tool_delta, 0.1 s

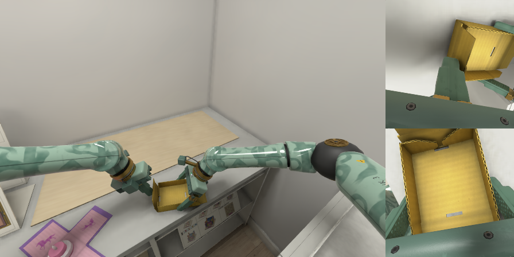R -49 513 323, -61 79 -10, -16 0 99, 98. L -152 471 304, 39 92 7, 90 -40 16, 0. Base. Camera 530, 0 56 83, 100 0 0

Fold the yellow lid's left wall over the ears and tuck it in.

R498499503500499500495 L501513508520499500530 B500500500
